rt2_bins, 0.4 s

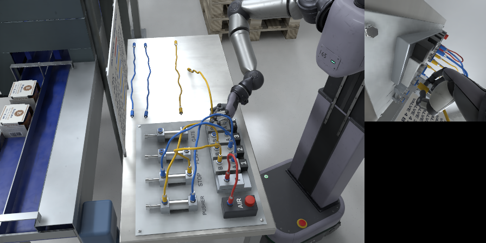R 481 -91 74, 86 -35 -37, 37 93 1, 3, tips 13 28 90, 15 49 92, 5 38 53, -8 36 47. Base. Camera 892 588 893, -29 -62 -73, -91 42 -1

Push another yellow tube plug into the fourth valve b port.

0 128 128 133 128 128 128 226 127 123 129 128 132 128 128 128 128 128 128 128 128 128 128
